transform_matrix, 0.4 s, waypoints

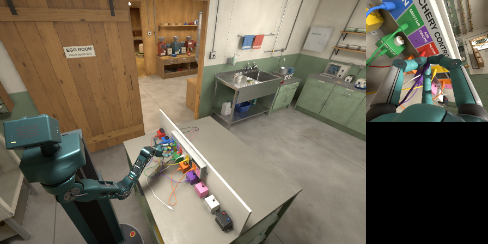R -114 607 1068, 1 94 -35, 86 17 47, 6, tips 0 -10 150, 11 7 150, -10 6 151. Base. Camera 718 201 1943, -71 43 -56, 50 87 3
matrix: -0.502 0.865 0.010 -0.114 0.306 0.167 0.937 0.607 0.809 0.473 -0.349 1.068; gripper: 0.006; thumb: 0.000 -0.010 0.150; index: 0.011 0.007 0.150; middle: -0.010 0.006 0.151
base: 0.000 0.000 0.000

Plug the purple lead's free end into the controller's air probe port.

matrix: -0.500 0.866 0.006 -0.152 0.301 0.167 0.939 0.622 0.812 0.471 -0.344 1.031; gripper: 0.032; thumb: -0.001 0.018 0.131; index: -0.022 -0.010 0.121; middle: 0.026 -0.018 0.115
base: 0.000 0.000 -0.001
